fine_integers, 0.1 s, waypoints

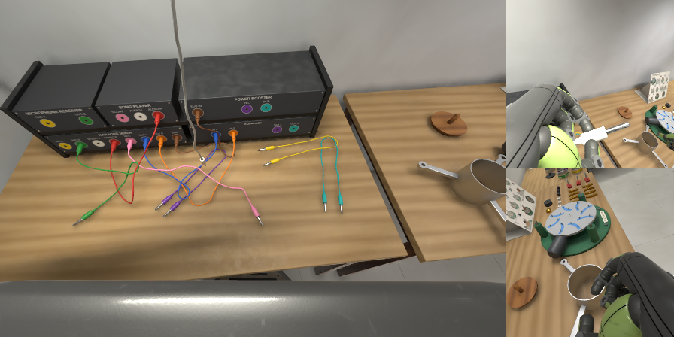R 364 -563 285, 73 -15 -67, -34 -92 -17, 14, tips 17 27 106, 17 68 108, 6 44 74, -10 40 66, -22 39 59. L 328 30 600, -15 -83 -54, -98 18 0, 1, tips 18 -33 107, 19 -55 108, 7 -45 61, -10 -44 55, -23 -42 50. Base. Head 0 58. Camera 91 1 640, 52 0 -85, 0 -100 0
36382,-56270,28547,-27876,6097,-12793,1412,1668,2652,10644,1714,6767,10777,603,4362,7446,-988,4007,6576,-2171,3931,5911,32820,2971,59993,14440,-17336,7925,140,1773,-3346,10680,1902,-5466,10808,669,-4506,6149,-993,-4388,5523,-2256,-4204,5037,0,0,0,20,10171

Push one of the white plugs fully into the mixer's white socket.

36367,-56259,28565,-27875,5995,-12744,1509,1671,2645,10645,1703,6753,10774,597,4364,7439,-991,3993,6558,-2151,3951,5827,32822,2992,59991,14439,-17336,7941,43,1973,-4746,9880,2262,-3633,9511,666,-4504,6157,-993,-4288,5523,-2183,-4272,4987,466,1880,691,87,10069
